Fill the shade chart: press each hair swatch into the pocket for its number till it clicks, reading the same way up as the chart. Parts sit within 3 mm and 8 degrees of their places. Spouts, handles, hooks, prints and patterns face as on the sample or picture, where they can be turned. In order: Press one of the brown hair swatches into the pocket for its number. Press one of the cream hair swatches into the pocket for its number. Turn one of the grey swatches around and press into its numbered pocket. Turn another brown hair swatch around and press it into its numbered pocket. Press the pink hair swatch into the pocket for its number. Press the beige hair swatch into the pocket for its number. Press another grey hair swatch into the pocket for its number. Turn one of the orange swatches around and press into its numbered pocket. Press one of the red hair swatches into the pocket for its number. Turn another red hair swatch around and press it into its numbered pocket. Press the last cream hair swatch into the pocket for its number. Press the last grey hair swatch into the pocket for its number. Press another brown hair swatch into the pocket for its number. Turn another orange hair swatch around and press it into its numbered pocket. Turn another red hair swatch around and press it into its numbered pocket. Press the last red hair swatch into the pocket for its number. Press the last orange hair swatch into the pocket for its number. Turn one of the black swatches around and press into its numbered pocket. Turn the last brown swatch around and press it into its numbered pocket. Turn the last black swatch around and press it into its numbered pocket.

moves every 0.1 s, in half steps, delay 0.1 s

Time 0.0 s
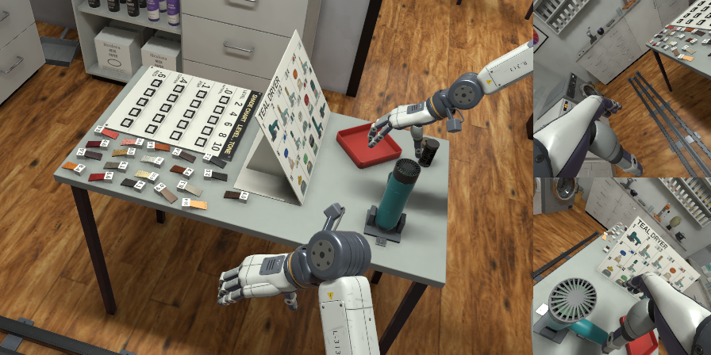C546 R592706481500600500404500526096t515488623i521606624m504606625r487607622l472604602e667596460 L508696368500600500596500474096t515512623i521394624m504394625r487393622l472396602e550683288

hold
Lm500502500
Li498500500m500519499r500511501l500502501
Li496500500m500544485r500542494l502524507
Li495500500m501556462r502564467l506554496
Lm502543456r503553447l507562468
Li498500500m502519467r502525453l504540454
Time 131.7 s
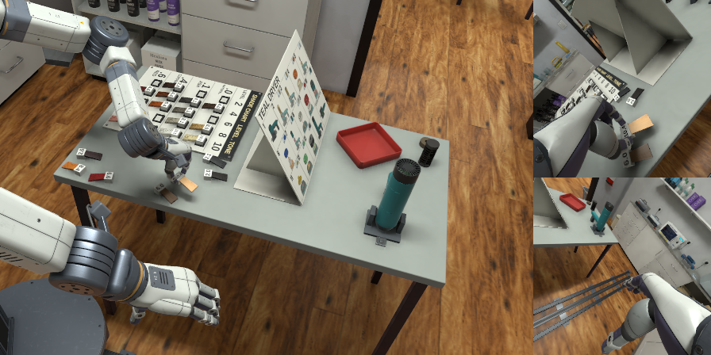C546 R473686353500600500596500527096t515488623i521606624m504606625r487607622l472604602e397576332 L457741481500600500440500420011t515472624i515435625m506456566r491459558l479460553e406678534

L473490553500576500500e437442599
L474492554500576500500m500499499r500499499l500499499e426444592
L474494554499576502500e419442586
L473494556500578500500e414442576
L474494554500576500500e417438566
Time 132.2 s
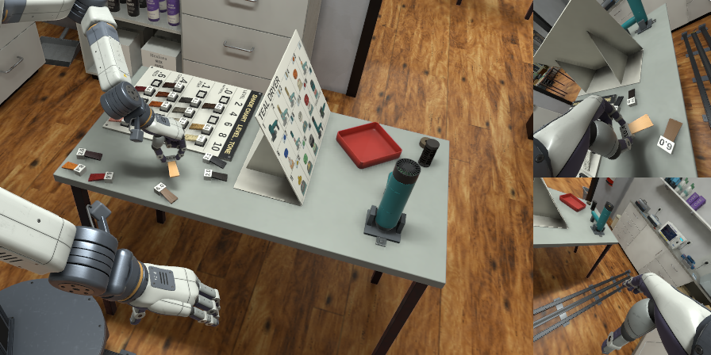C546 R473686353500600500596500527096t515488623i521606624m504606625r487607622l472604602e397576332 L450739495500600500403500475012t515472624i515435625m506456563r490458556l478459551e389664559

L474496554499578502500e427436551
L474498554499578502500e442434537
L478498550499572502500e464432524
L482498540498558499500e492430509
L487498531498546499500e513430500
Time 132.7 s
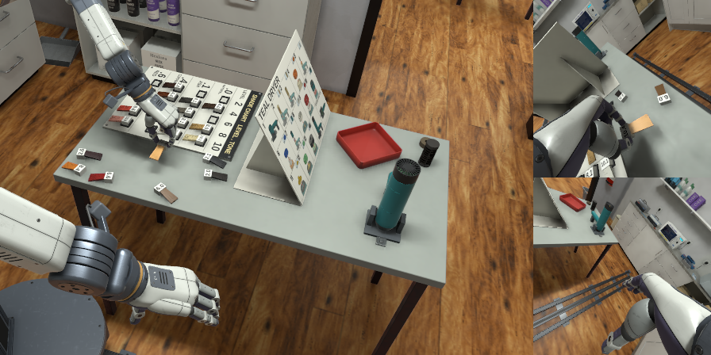C546 R473686353500600500596500527096t515488623i521606624m504606625r487607622l472604602e398576332 L443738508499600501408499539012t515472624i515435625m506455563r490458556l478459551e373648571

Re502496501 L485502527499542502500e533422486
L489500528502536501500e537432482
L495500525501526498500e516462490
L495500515500520500500
L494502510500518500500t502487496r500499499
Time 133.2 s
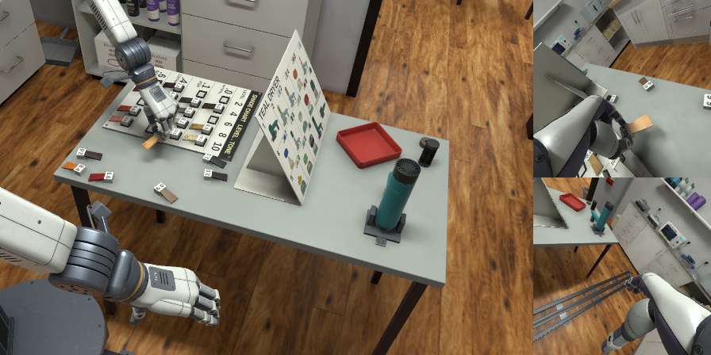C546 R473686353500600500596500527096t515488623i521606624m504606625r487607622l472604602e397576333 L440738516500600500427500568012t515472624i515435625m506455563r490458556l478459551e377633570

L492500512500520500500
L492500512500520500500
L494500513499518502500
L492502512499518502500
L492502519500526500500
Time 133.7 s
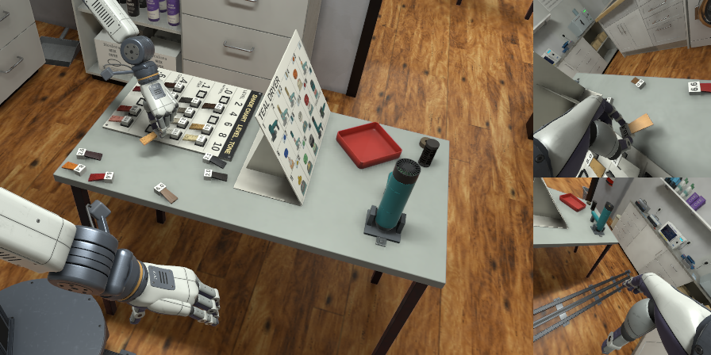C546 R473686353500600500596500527096t515488623i521606624m504606625r487607622l472604602e397576333 L439738519500600500439500579011t516472624i515435625m506455563r490457556l478459551e369642573

L483504533500546500500
L478506547500566500500
L474510554500576500500
L477512551500576500500
L478516547500570500500
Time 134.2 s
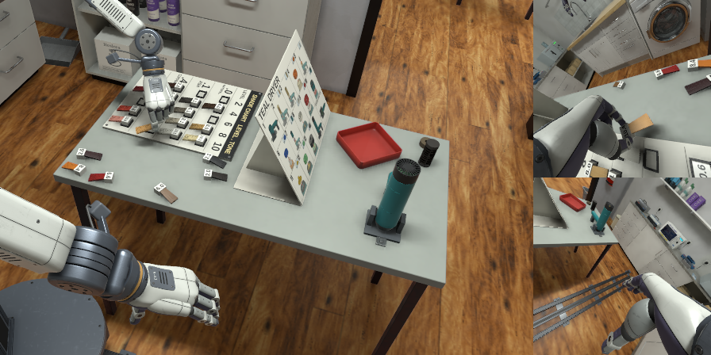C546 R473686353500600500596500527096t515488623i521606624m504606625r487607622l472604602e397576333 L434739527500600500476500597011t516472624i515435625m506455563r490457556l478459551e366649573

L481518541500560500500e528512489
L484522531500546500500e528506489
L489522522500534500500
L494520513502520501500
L498516506
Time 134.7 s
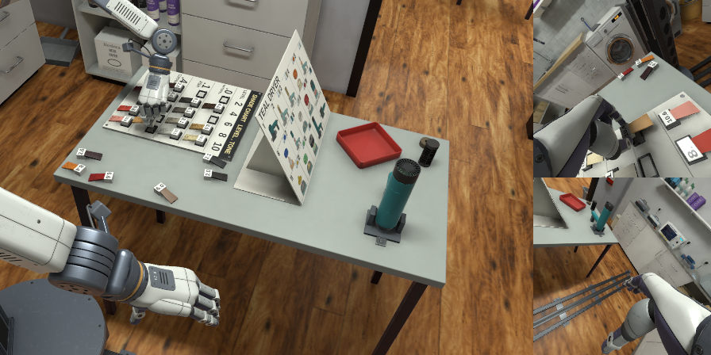C546 R473686353500600500596500527096t515488623i521606624m504606625r487607622l472604602e397576333 L430744537500600499522501597011t516472624i515435625m506455563r490457556l478459551e372652571

hold
hold
hold
L499508504500502500500t501485496i502514496
L499516507t501484496i502515496
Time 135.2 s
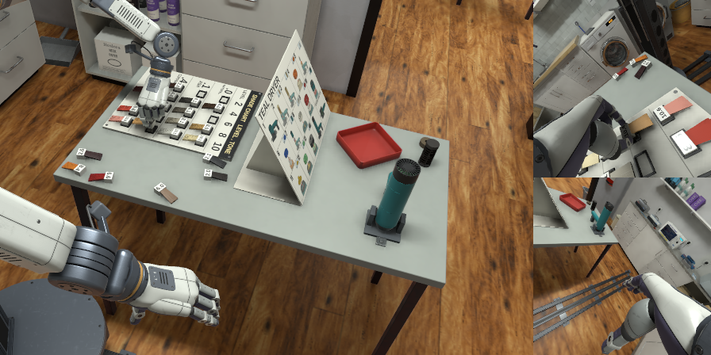C546 R473686353500600500596500527096t515488623i521606624m504606625r487607622l472604602e398576333 L430746537500600500526500597011t516472624i515435625m506455563r490457556l478459551e374653570

L502518504500502500500t501483495
L506512500i502516495
L504506495
L500504494
hold
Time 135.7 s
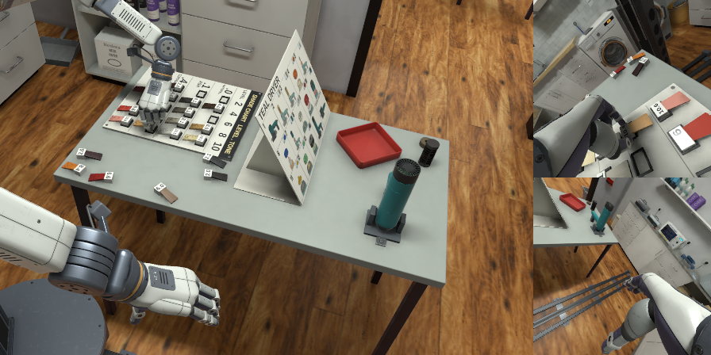C546 R473686353500600500596500527096t515488623i521606624m504606625r487607622l472604602e398576333 L430749538500600500527500596011t516471624i515435625m507455563r490457556l478459551e375655569

L500504497
L500506500
L499508502
hold
hold
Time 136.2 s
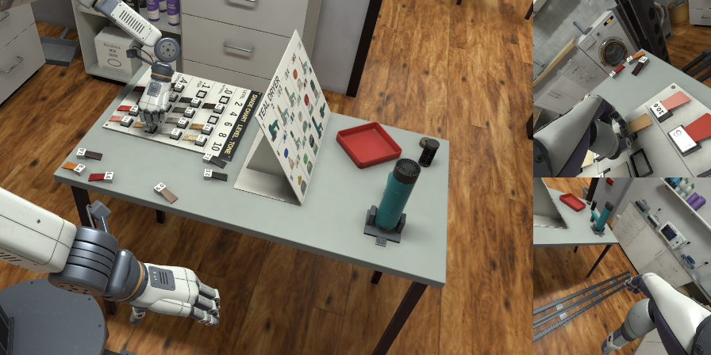C546 R473686353500600500596500527096t515488623i521606624m504606625r487607622l472604602e398576333 L430750537500600500527500596011t516471624i515435625m507455563r490457556l478459551e375656569

hold
L499512502t501481494i503519494
L499520502t502476491i504524491
L499522502i504525491
L499524502t502476491
Lt502476492
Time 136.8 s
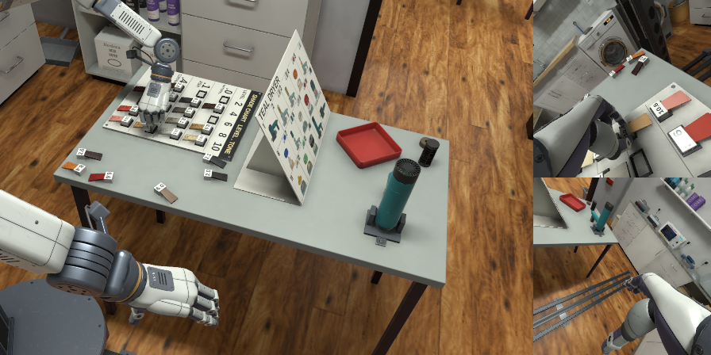C546 R472686353500600500596500527096t515488623i521606624m504606625r487607622l472604602e398576333 L430751537500600500527500596011t516471624i515436625m507455563r490457556l478459551e375656569

L499522502
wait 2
L499510502t501487497i502513497
L500502503t500499500i500500501
L500500503t500502500i500498500
L500498503t500504500i500496500
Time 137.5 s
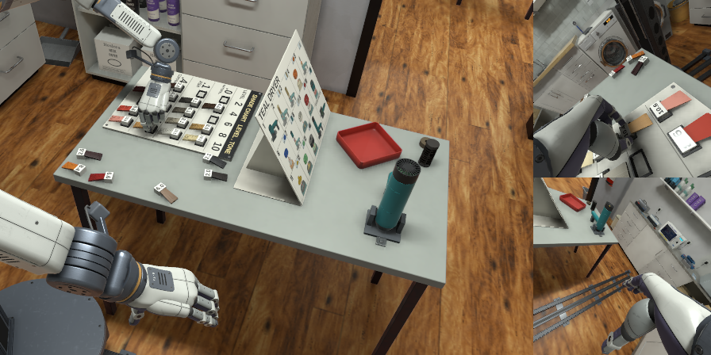C546 R473686353500600500596500527096t515488623i521606624m504606625r487607622l472604602e398576333 L430750537500600500527500596012t516472624i515435625m507455563r490457556l478459551e375656569

L500488500i500497499
L498472499
L482460487500496500500m500500502r500501501l500501501e474468515
L461456475500494500500t500501500i500498500m500501506r500501502l501502503
L437462460500490500500m500500506r500502506l501502505
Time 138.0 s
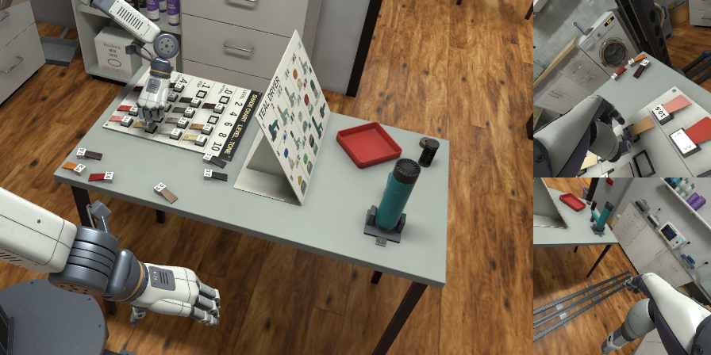C546 R473686353500600500596500527096t515488623i521606624m504606625r487607622l472604602e397576333 L429746537500600500526500596018t516476624i515431625m506455563r490457556l478459551e373653570

L422468447500486500500t499502501m500500506r500501504
L410478439500484500500m500500502r500503504
L409486438498484499500m500500502r500502503l500500502e425484514
L409492438497484500500m500500502r500502503
L411498437499486502500r500500502l500500502
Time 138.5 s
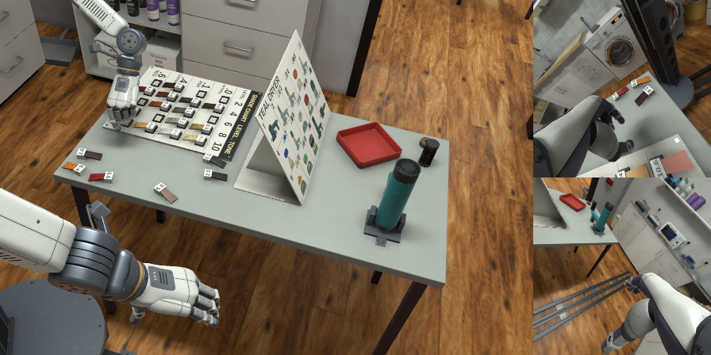C546 R473686353500600500596500527096t515488623i521606624m504606625r487607622l472604602e397576333 L409739524501600501515499599020t515478625i515429625m507456570r490461562l479461556e354648576

L417504443499486502500m500500502r500500502l500500502
L427510450500488500500m500500502
L445516463500492500500r500499501l500500502
L462520473500494500500m500500502r500499501
L480518486
